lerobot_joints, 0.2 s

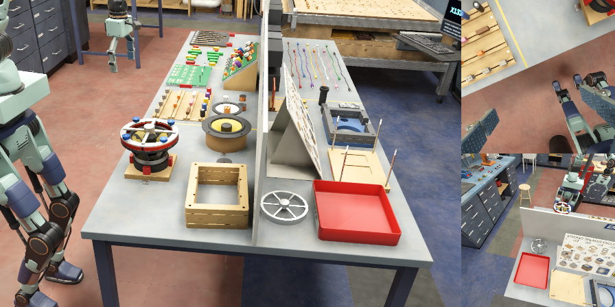R joints -14 16 30 111 -10 55 48, 360 269 246, 0 0 -100, 0 -100 0, 138. Torso joints 437. Base. Camera 1082 -1164 831, -17 83 -53, 97 22 4
{"j1.pos": -13.6, "j2.pos": 16.0, "j3.pos": 29.6, "j4.pos": 111.5, "j5.pos": -9.7, "j6.pos": 54.9, "j7.pos": 47.9, "grip.pos": 100, "t1.pos": 437.2, "forward.pos": 0.0, "left.pos": 0.0, "turn_left.pos": 0.0}

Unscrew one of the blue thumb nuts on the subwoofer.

{"j1.pos": -13.6, "j2.pos": 16.1, "j3.pos": 29.7, "j4.pos": 111.4, "j5.pos": -9.6, "j6.pos": 55.0, "j7.pos": 47.9, "grip.pos": 100, "t1.pos": 437.2, "forward.pos": 51.1, "left.pos": -26.0, "turn_left.pos": 3.1}
